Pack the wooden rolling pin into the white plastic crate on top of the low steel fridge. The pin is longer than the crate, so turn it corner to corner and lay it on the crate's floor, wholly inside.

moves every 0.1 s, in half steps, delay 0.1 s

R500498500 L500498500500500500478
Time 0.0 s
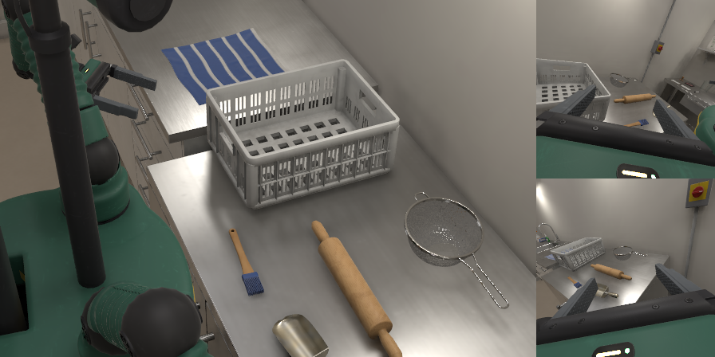C541 R532778437545523586589495455110e471697410 L437770626596518477478494403110e391695598

L510500493501502502500
L525502484501506504500
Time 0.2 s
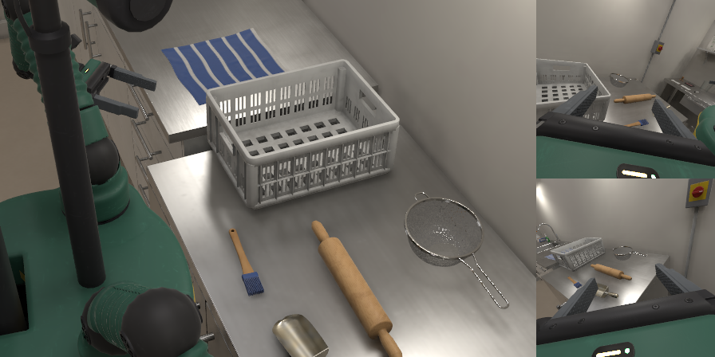C541 R532778437545524586589495455110e471697410 L437770626596519477478494403098e391695599

L549508472502512506500
L572512460504516509500
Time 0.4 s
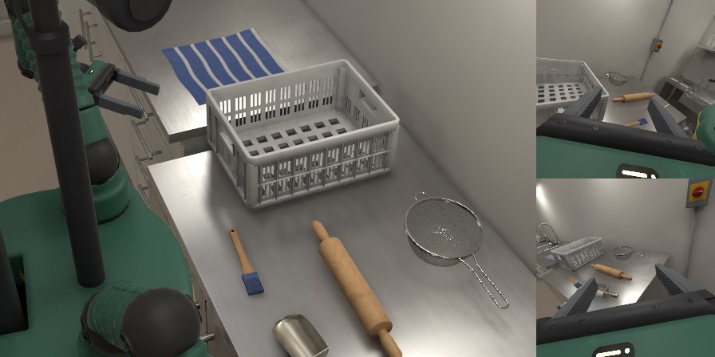C541 R532778437545523586589495455110e471697410 L441771624595520474475494403088e393694598

L586516452505518511500
L591520448505518511500
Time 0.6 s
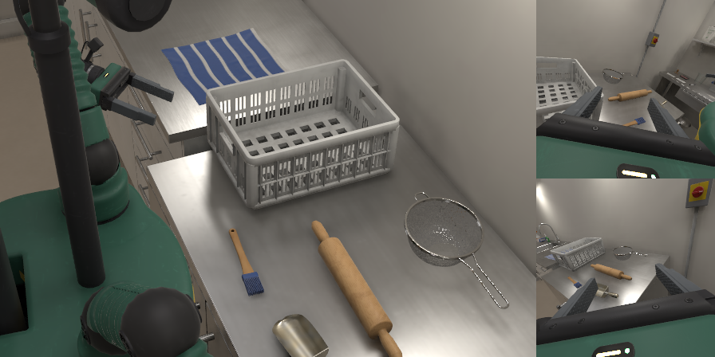C541 R532778437545524586589495455110e471697410 L449772619592524469469494405088e397692598

L593522447505518511500
L591524448505518511500
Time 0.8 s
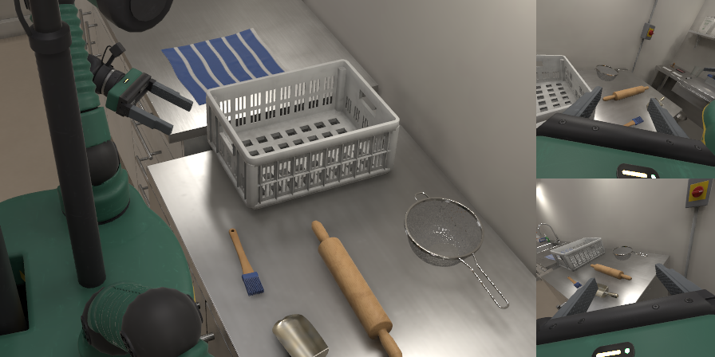C541 R532778437545524586589495455110e471697410 L459775614589528463463495407088e402690597

L592526450507518512500
L592526450507518512500
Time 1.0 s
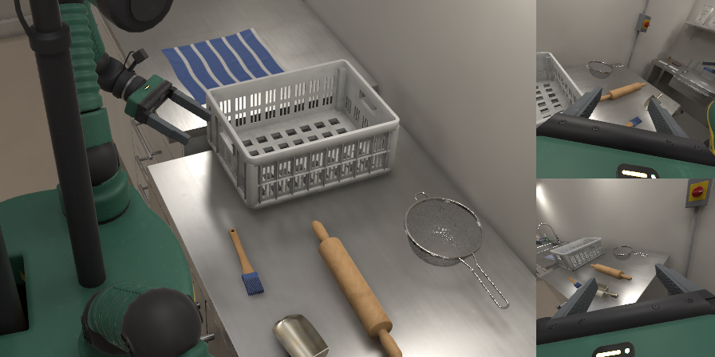C541 R532778437545524586589495455110e471697410 L469778608585532458457495410088e407689597

L591528451507518510500
L592530453507518510500
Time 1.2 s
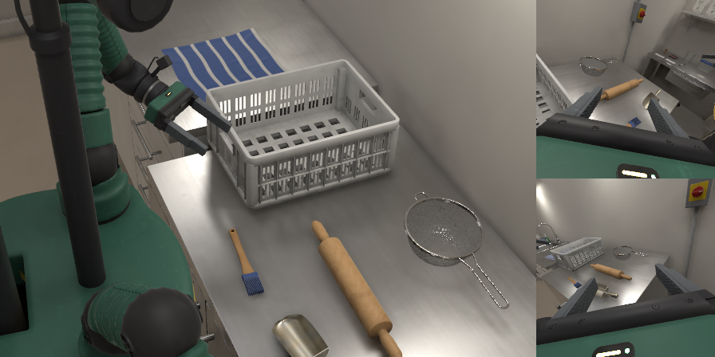C541 R532778437545524586589495455110e471697410 L479781603580537453451495413088e412688597

L592530453507516510500
L590532454509516509500
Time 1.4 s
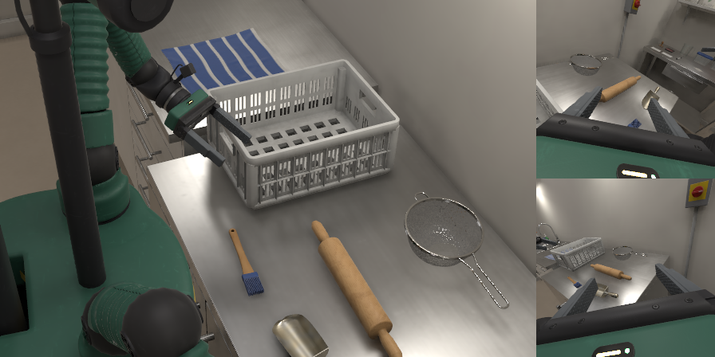C541 R532778437545524586589495455110e471697410 L489784598575540448445495417088e417689599

L587534454509516509500e547518520
L587534454509516509500
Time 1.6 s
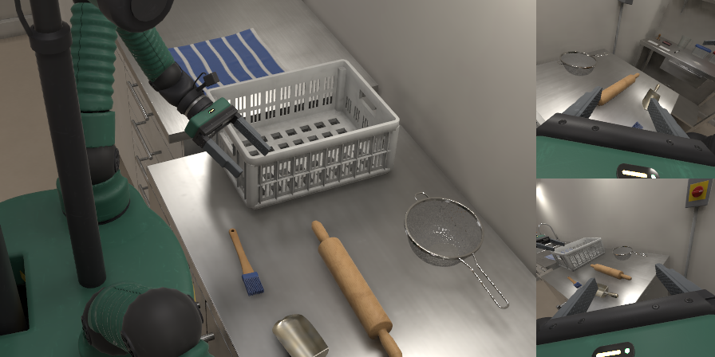C541 R532778437545524586589495455110e471697410 L499788593571544445440496420088e423690600

L589536455510516507500
L589538455510518507500
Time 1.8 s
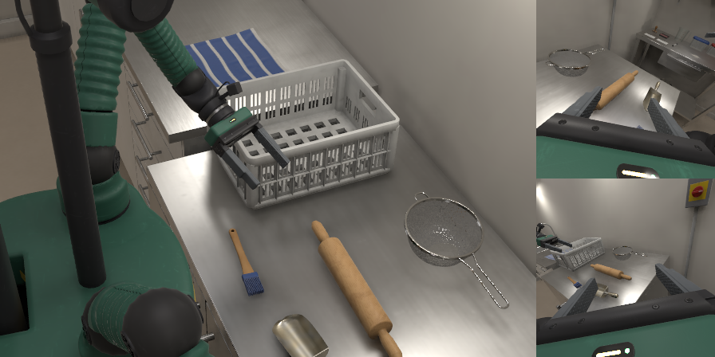C541 R532778437545524586589495455110e471697410 L508792588565548441435496424088e428693603

L586542455510518507500
L586544455511518509500
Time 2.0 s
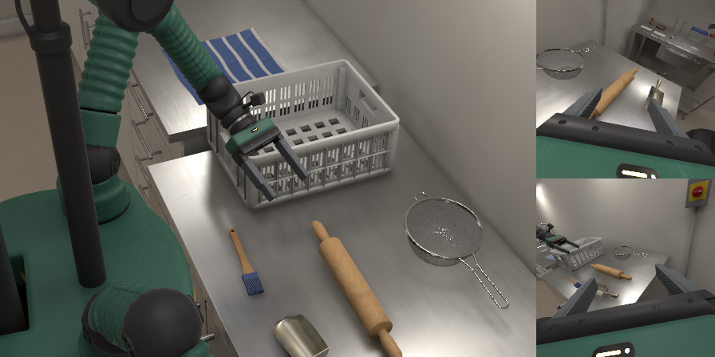C541 R532778437545524586589495455110e471697410 L517797583559552438429497429088e435696605

L583546454513518508500
L582548453513520508500
